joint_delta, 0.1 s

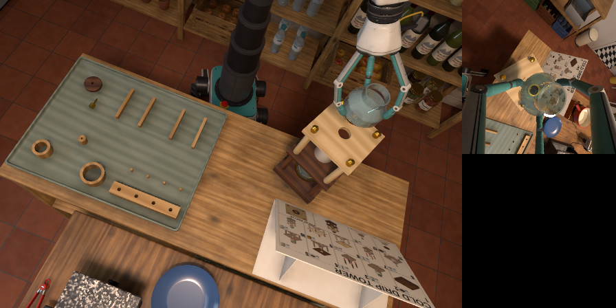R joints 104 16 -85 107 84 -80 111, 568 155 441, 34 26 -90, 91 -33 25, 85, tips 0 -47 199, 42 26 200, -43 26 199. Torso joints 447. Base. Camera 954 -242 1037, -39 14 -91, 2 99 15

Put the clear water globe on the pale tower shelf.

R468493465515448537523485t500517498i489492499m515487498 B500500500
